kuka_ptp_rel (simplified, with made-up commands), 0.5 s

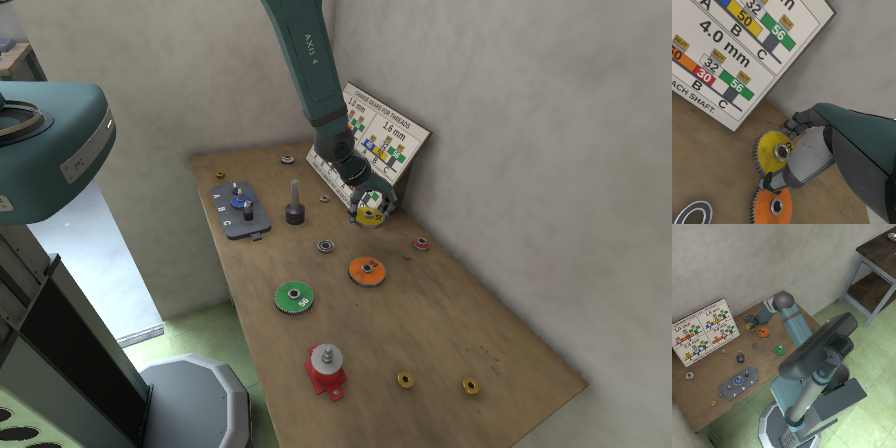R joints -7 58 102 -17 0, 636 89 112, 0 0 -100, 99 13 0, 67, tips 15 5 125, 24 87 125, 6 87 125. Torso joints 865. Base. Camera 373 -461 571, 24 73 -64, 97 -25 8

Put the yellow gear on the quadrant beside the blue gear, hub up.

PTP_REL {A1 -9.71, A2 -11.14, A3 15.89, A4 -4.84, A5 0.08}
GRIP(52.5)
